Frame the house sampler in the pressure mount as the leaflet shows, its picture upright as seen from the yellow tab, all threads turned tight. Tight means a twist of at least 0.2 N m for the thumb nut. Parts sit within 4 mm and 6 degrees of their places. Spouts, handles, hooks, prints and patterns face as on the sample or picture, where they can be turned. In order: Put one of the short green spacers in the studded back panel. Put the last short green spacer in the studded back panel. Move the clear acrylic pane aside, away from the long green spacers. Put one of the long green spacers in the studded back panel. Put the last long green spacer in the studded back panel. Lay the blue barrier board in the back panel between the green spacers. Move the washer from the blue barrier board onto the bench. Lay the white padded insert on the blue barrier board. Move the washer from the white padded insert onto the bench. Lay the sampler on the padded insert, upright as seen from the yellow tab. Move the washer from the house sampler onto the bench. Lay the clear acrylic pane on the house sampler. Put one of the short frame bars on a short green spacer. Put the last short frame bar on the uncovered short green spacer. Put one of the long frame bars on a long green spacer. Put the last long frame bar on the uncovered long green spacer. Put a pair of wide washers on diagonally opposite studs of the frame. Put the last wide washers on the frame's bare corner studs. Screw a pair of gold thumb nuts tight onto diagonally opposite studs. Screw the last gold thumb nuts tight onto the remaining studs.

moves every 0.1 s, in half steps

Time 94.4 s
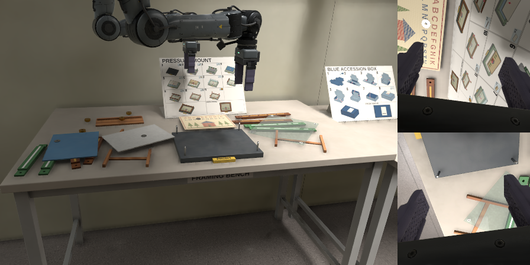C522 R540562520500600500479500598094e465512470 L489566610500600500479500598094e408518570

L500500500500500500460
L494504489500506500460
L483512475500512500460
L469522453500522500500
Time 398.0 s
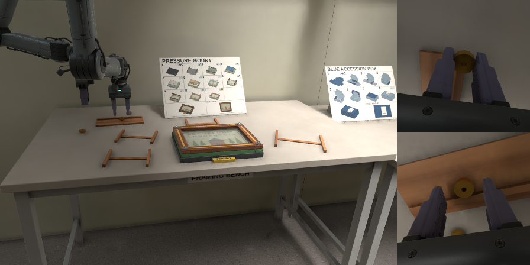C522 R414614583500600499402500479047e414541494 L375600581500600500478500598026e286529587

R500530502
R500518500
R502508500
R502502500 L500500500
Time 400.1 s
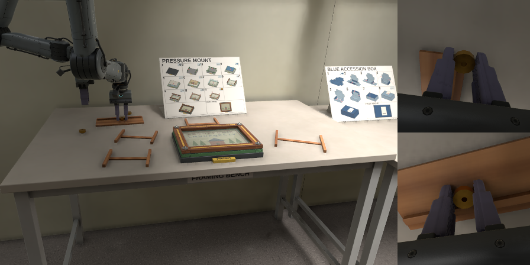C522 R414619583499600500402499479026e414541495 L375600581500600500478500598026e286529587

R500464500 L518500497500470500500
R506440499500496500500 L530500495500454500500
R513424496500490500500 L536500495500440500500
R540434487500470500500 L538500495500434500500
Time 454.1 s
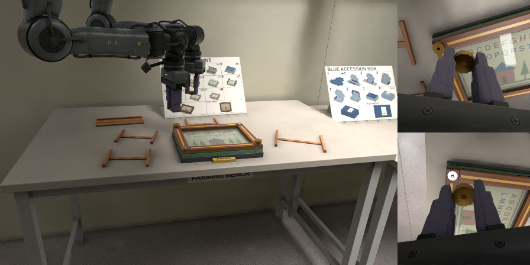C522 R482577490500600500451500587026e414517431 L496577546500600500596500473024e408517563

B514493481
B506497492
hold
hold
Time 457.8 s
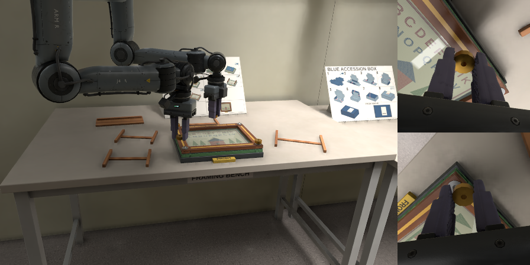C522 R486600488500600500404500528026e416541432 L518600548500600500551500586024e428541561

R501500504500456500500 L528500511500434500500
R500500502500456500500 L530500511500432500500
R502500502500456500500 L530500511500432500500
R503500504500456500500 L530498511500432500500
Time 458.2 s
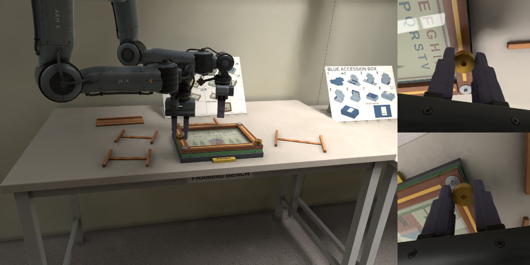C522 R486600489500600500400500493026e417541434 L525600550500600500501500600024e435541560

R503500506500458500500 L530500511502432500500
R503500504500458500500 L530500511502434500500
R500500502500456500500 L530500511500434500500
R501500504500456500500 L530500509500432500500
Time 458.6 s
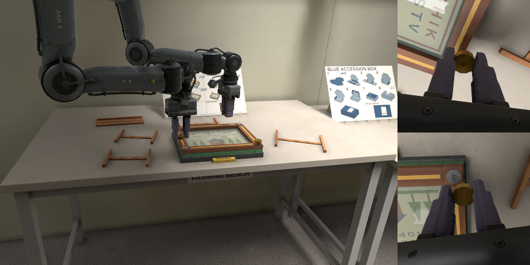C522 R487600490500600500408500460026e418541436 L532600553500600500450500587024e443540560

R501500504500456500500 L530498509500432498500
R503500504500456500500 L530498511500434498500
R501500504500458502500 L528500511500434500500
R501500504500458500500 L530500511500434500500
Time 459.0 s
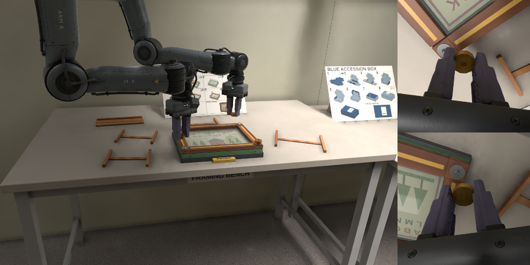C522 R487600490500600500424500435026e419541438 L537600554500600500417500556024e451538557

R501500504500460500500 L530498511500434500500
R502500500500466500500 L528500509500436500500
R502500502500476500500 L521500506500450500500
R500500502500486500500 L515500505500468500500
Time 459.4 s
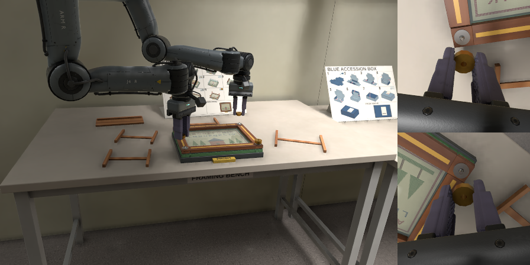C522 R487600491500600500444500417026e420541439 L544600557500600500400500509024e460535554

R500498502500492500500 L507500503502484500500
hold
R500500500 L500500500
hold
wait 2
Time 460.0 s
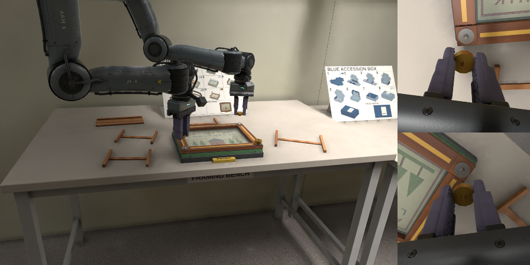C522 R487600491500600500446500416026e421541439 L545600557500600501400500505024e461535553

hold
L498500500
hold
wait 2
R509514494 L500514490
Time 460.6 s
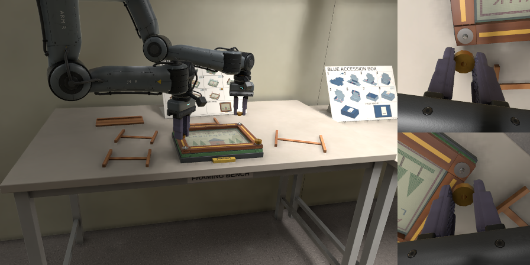C522 R487600491500600500446500416026e421541439 L544600557500600501400500505024e461535553

R518526489 L500526480498500500500
R516526487 L502526477
R509522492 L500522488
R504520497 L500518498
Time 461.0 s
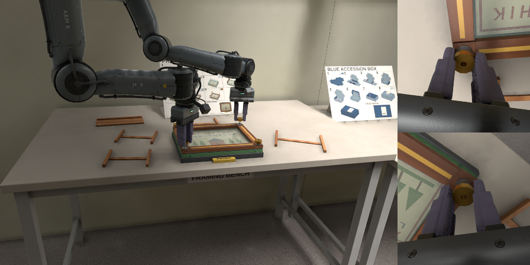C522 R490606489500600500446500416026e425541435 L544606553500600500400500505024e462534548

R502516500 L500514498
L500510500
hold
hold
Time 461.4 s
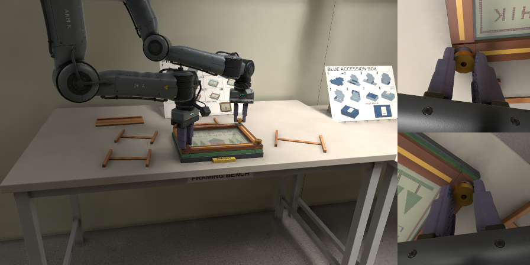C522 R491607489500600500446500416026e427541434 L544606553500600500400500505024e462534548

R500504500500548500500 L500504498
R500504500500594500500 L500500498
R500504500500608500500 L500504498
R500504500500610500500 L500508500
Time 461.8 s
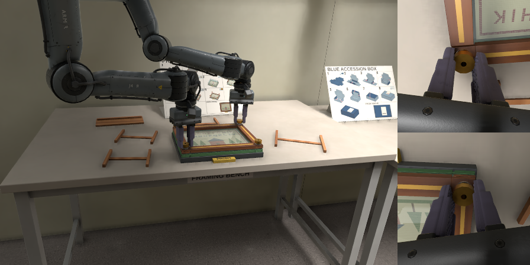C522 R491607489500600500406500467026e424541434 L544607553500600500400500505024e462534547

R500504500502612500500
R498504500502612500500
R498504500500612500500
R498504500500610500500
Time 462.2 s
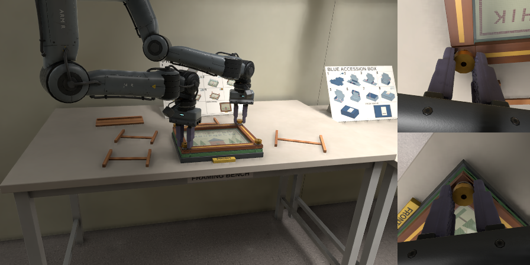C522 R491607489500600500413500549026e421541433 L544607553500600500400500505024e462534547

R498504500500610500500
R498504500500612500500
R498502500500612500500
R498502500502610500500
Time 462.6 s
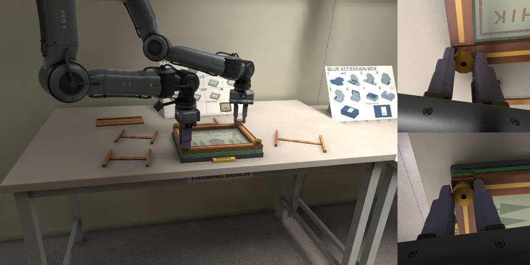C522 R491607489500600500479500598026e420541434 L544607553500600500400500505024e462534547

R498502500502610500500
R498502502500610500500
R498502502500612502500
R498502502502612502500
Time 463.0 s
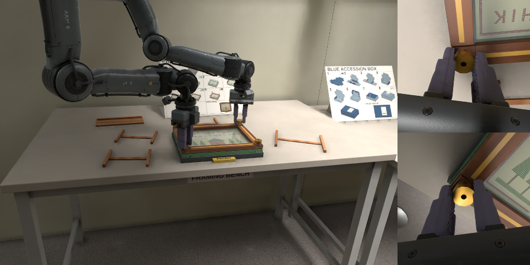C522 R491607489500600500559500581026e421541436 L544607553500600500400500505024e462534547

R498502502502610500500
R498502502500610500500
R500502502502612500500
R500502502502612500500
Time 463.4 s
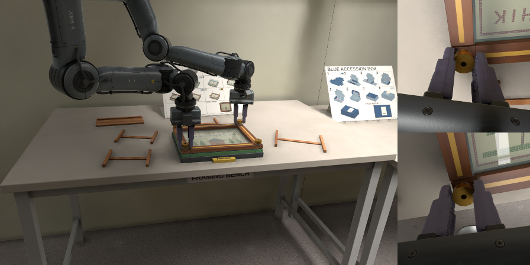C522 R491607489500600500600500509026e423541442 L544607553500600500400500505024e462534547

R500502502500610500500
R500502502500610500500e499498529
R500502502502612500500e494498509
R500502502502612500500e493500505
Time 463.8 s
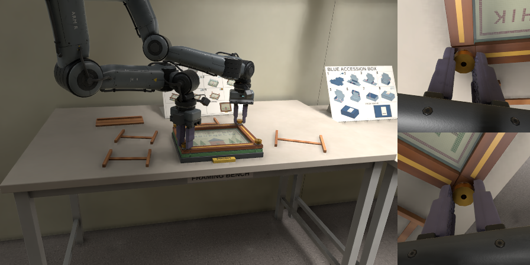C522 R491607489500600500573500431026e424541447 L544607553500600500400500505024e462534547

R500502502500610500500e497500507
R500502500500602500500e498498509
R500502500500564500500
R500502502500524500500
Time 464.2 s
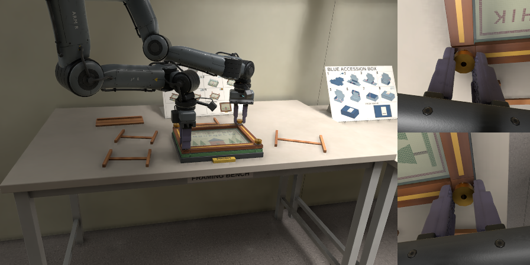C522 R491607489500600500523500403026e424540448 L544607553500600500400500505024e462534547

hold
hold
R500502502500500500512 L500504502500546500500
R500502502500492500500 L500504502500594500500
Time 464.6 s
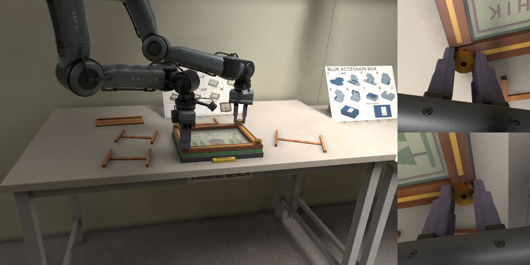C522 R491607489500600500522500402026e424540448 L544607553500600500404500529024e461534548

R500502502500452500500e494504477 L500504502500610500500
R500502502500410500500 L500504502502610500500
R500502500500394500500 L500504502502610500500
R500498500502392500500 L500504502500612500500
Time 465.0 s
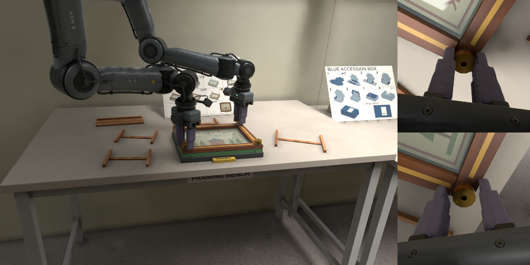C522 R491608489500600499578500437038e424541442 L544607553500600500458500591024e457537554

R498498500502392500500 L500504502502612500500
R500498500500392500500 L500504502502610500500
R500500498500392500500 L500504502500610500500
R500500500502392500500 L500504502500612500500
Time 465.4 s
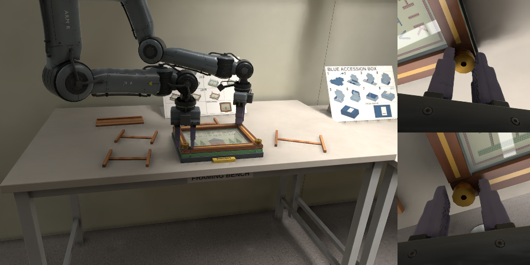C522 R490608489500600500599500516038e421541436 L544607553500600500540500592024e455537558

R500500500500392500500 L500504502502612498500
R502498500500390500500 L500504502500612498500
R500500500500390502500 L500504502500612500500
R498502498500392502500 L500504502502610500500
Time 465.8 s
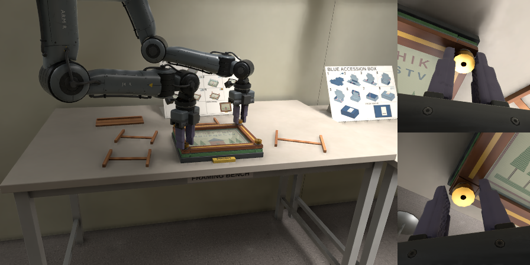C522 R490608489500600500553500585038e420541434 L544607553500600500595500530024e457537562

R500500498500392500500 L500504502502610500500
R500500500500392500500 L500504502502612500500
R500500500500392500500 L500504502500612498500
R500500500500392502500 L500504502500612498500e526488530
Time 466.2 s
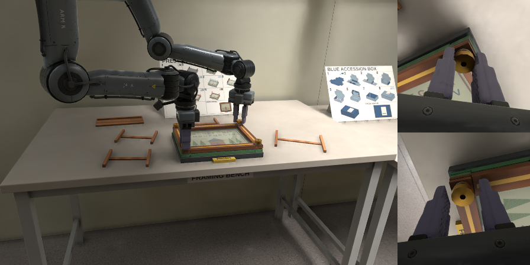C522 R490607489500600500472500596038e421541433 L544607553500600499586500449024e462534568

R500500498500392502500 L502504502502610498500
R500500500500392500500 L502504502502610498500
R500500500500392500500 L500504502502612498500
R502500500500390500500e526500507 L500504502500612498500e529476537
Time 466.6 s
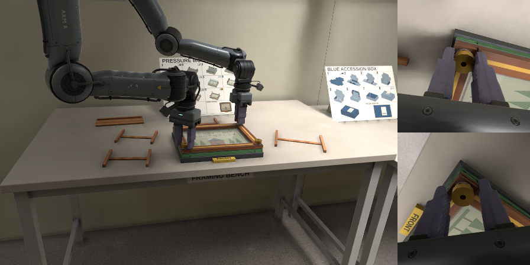C522 R490608489500600500410500543038e423541433 L544607553500600500519500402024e469530575

R500500500500392500500 L500502502500610500500
R500500500500392502500 L500502500500610498500
R500500500500392502500 L500502500500612498500
R500500502500392500500 L500502502500604500500e522478522
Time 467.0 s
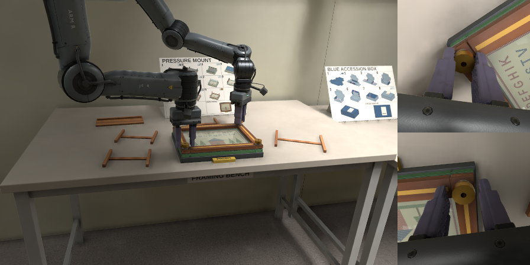C522 R490607490500600500404500471038e430541435 L544607553500600499447499415024e476524583

R499500496500392500500e528496497 L500502502500562500500
R500500498500400500462e508498501 L500502502500522500500
R500500502500438500500
hold
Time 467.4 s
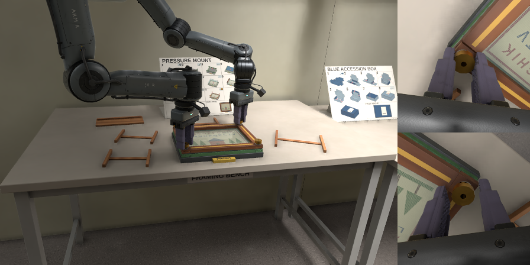C522 R490607489500600500446500416038e434541434 L544607553500600500426499433024e477523584

R500500500500498500500
hold
hold
R500502500500508500500
